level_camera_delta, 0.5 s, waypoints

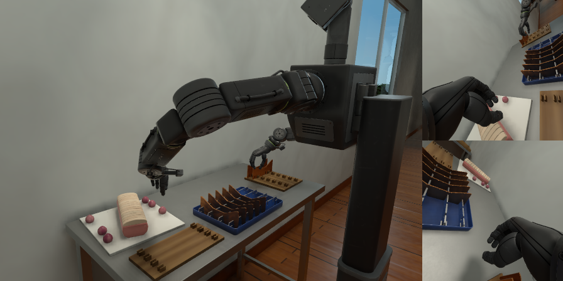R 245 455 1376, -9 100 0, -99 -9 -7, 16, tips 13 25 105, 18 54 105, 4 53 105, -11 54 102, -23 56 92. L -154 377 884, -1 97 26, 3 26 -97, 16, tips 13 -25 105, 18 -54 105, 4 -54 105, -11 -54 102, -24 -55 92. Base. Camera 572, 0 23 97, 100 -2 0

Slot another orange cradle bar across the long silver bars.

R556515653499568502501t500500500i500500500m500500500r500500500l500500500 L500500500500500500499t500501500i500500500m500500500r500500500l500500500 B500500500
